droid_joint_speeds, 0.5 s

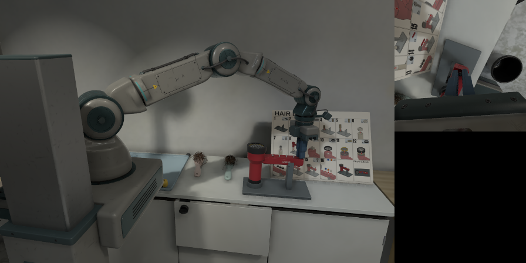R joints 52 66 -9 52 10 62 4, 446 -572 154, 1 0 -100, -90 -43 -1, 7. Torso joints 584. Base. Camera -569 -400 557, 93 20 -31, 21 -98 -2

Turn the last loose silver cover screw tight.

[-0.16, 0.04, -0.39, 0.00, 0.40, 0.04, 1.92, 1.00, 0.000, 0.000, 0.000, 0.000]
